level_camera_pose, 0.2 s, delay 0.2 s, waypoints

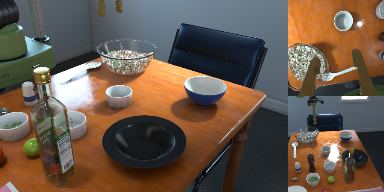R -112 214 985, -1 100 -1, -63 -2 -78, 69. Camera 523, 0 49 87, 100 0 0
R472553496499600499437498422069

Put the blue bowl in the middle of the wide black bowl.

R483559496500600500437500423040
